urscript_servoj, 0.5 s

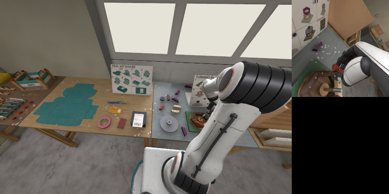R joints 23 20 115 -68 61 83, 466 -318 120, -20 0 -98, 0 -100 0, 18, tips 21 47 176, 33 86 178, 8 86 177, -14 61 79, -31 59 72. Torso joints 576. Base. Camera 19 162 799, 65 6 -76, 9 -100 0
servoj([0.3988, 0.3490, 2.0141, -1.1890, 1.0651, 1.4445])
rq_move(222)
set_thumb([0.021, 0.047, 0.176])
set_index([0.033, 0.086, 0.178])
set_middle([0.008, 0.086, 0.177])
set_ring([-0.014, 0.061, 0.079])
set_little([-0.031, 0.059, 0.072])
set_torso([0.576])
set_base([0.000, 0.000, 0.0000])

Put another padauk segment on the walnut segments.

servoj([0.3811, 0.4313, 1.9605, -1.1644, 1.1109, 1.4200])
rq_move(250)
set_thumb([0.022, 0.058, 0.173])
set_index([0.032, 0.081, 0.177])
set_middle([0.008, 0.081, 0.175])
set_ring([-0.015, 0.060, 0.079])
set_little([-0.030, 0.059, 0.072])
set_base([0.000, 0.000, 0.0002])
